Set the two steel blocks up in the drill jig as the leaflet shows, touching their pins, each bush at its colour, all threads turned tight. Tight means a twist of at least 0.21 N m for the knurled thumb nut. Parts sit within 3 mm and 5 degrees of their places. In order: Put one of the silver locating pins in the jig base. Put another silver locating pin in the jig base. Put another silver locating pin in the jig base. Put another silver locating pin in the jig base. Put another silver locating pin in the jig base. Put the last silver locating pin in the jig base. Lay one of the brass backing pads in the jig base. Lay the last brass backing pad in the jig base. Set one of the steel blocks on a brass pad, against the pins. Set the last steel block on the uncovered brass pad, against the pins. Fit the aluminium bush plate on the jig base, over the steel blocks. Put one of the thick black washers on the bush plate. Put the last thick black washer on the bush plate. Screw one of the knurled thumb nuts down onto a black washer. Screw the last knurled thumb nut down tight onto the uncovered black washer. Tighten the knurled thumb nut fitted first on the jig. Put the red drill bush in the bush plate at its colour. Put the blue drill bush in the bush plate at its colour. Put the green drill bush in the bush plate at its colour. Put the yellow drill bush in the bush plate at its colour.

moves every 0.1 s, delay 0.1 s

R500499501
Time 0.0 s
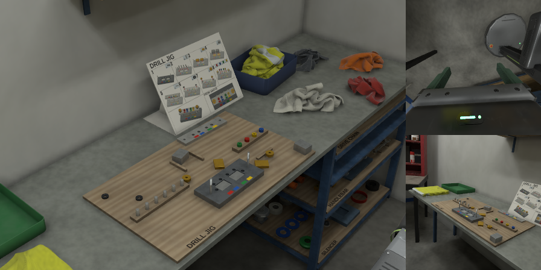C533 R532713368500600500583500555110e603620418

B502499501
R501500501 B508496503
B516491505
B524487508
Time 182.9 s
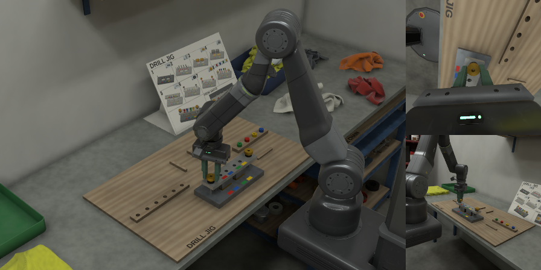C533 R506766591500600500412500547029e546629562

R500500500500558500500
R500500500500558500500
R500500500500559500500
R500500500500559500500
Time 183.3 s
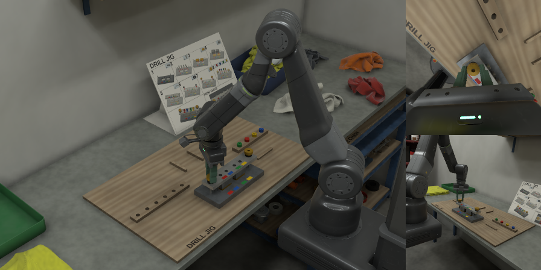C533 R506766591500600500480500598029e546629562

R500500500500558500500
R500500500500558500500
R500500500500558500500
R500500500500558500500
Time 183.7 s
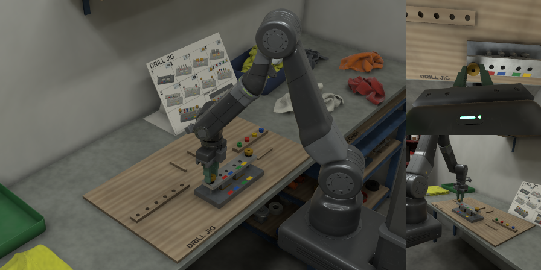C533 R506766591500600500572500570029e546629562

R500500500500558500500
R501500500500559500500
R501500500500559500500
R501500500500558500500
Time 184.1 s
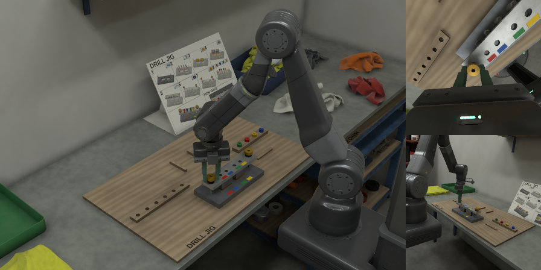C533 R506766591500600500600500500029e546629562

R501500500500558500500
R501500500500559500500
R501500500500559500500
R501500500500557500500
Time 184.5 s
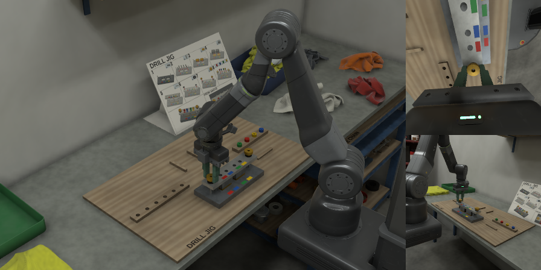C533 R506766591500600500554500416029e546629562

R501500500500549500500
R501500500500539500510
R501500500500523500509
hold
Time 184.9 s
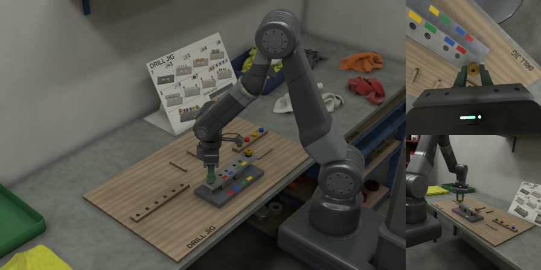C533 R506766591500600500490500401029e546629562

hold
hold
hold
R501499500500497500500
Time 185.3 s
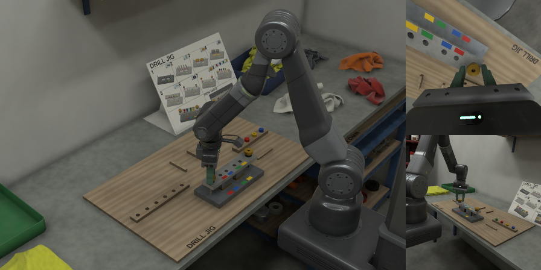C533 R506766591500600500487500401038e546629562

R501499500500482500500
R501499500500465500500
R501499500500453500500
R501499499500446500500
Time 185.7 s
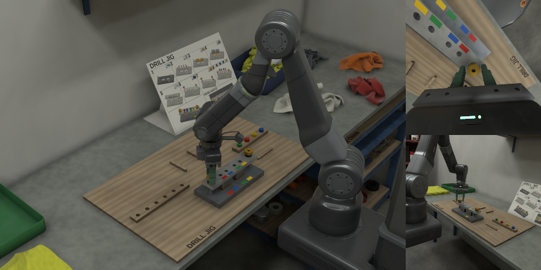C533 R506766591500600500533500406038e546629562

R501500499500443500500
R501500500499443500500
R501500500499443500500
R500499500500443500500
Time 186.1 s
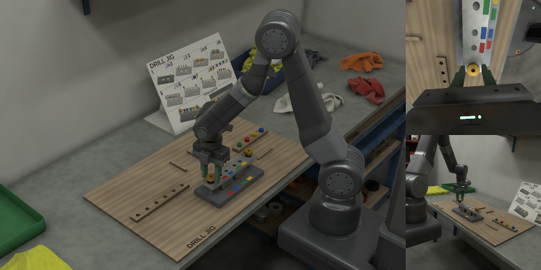C533 R506766591500600500589500454038e546629562

R501499500500443500500
R501499500500443500500
R501500500500443500500
R501500500500443500500
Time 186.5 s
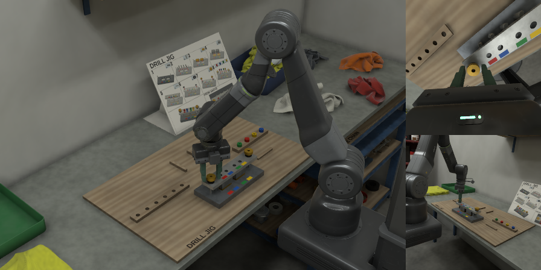C533 R506766591500600500592500538038e546629562

R501499500500443500500
R501499500500443500500
R501500500500443500500
R501500500500443500500
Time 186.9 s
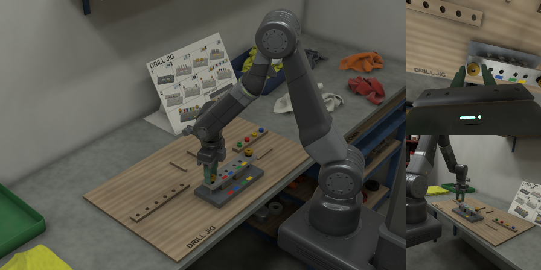C533 R506766591500600500531500595038e546629562

R501499500500443500500
R501499500500443500500
R501499500500443500500
R501500499500443500500
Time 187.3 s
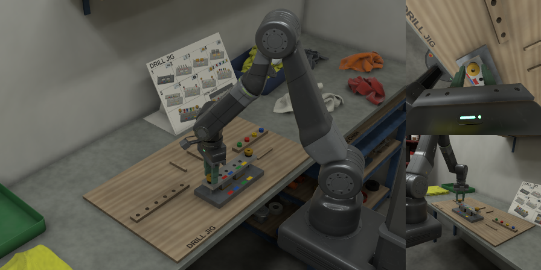C533 R506766591500600500447500585038e546629562

R500500499500443500500
R500500500500443500500
R501499500500443500500
R501499500500443500500
